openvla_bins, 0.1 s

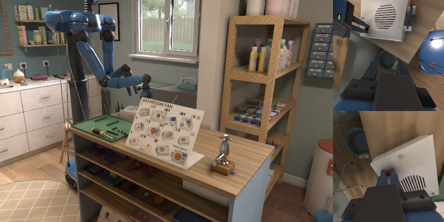R -157 -31 1983, -1 95 30, -54 24 -80, 14. L -276 -144 2105, 29 95 -8, -85 30 43, 52. Base. Camera 639, 2 -95 -30

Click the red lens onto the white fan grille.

128 126 128 128 128 128 1 128 128 128 128 128 128 140 128 128 128
